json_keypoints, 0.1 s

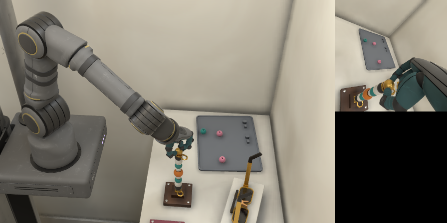R 429 -65 998, -1 -1 -100, 76 64 -1, 8, tips 14 25 90, 15 52 92, 6 38 53. Base. Camera 455 -868 1824, -6 76 -65, 100 7 0
{"arm": {"points": [430.2, -64.3, 1118.4, 418.7, -74.3, 998.6, 439.8, -56.4, 998.3], "thumb": [14.2, 24.6, 90.3], "index": [14.8, 51.9, 91.6], "middle": [5.7, 37.9, 53.0]}, "base": [0.0, 0.0, 0.000]}

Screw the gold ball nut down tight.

{"arm": {"points": [428.1, -65.3, 1118.4, 417.8, -66.7, 998.4, 437.7, -65.1, 998.4], "thumb": [15.5, 33.1, 86.8], "index": [16.3, 43.1, 87.8], "middle": [5.7, 38.1, 52.5]}, "base": [-0.1, 0.0, 0.000]}
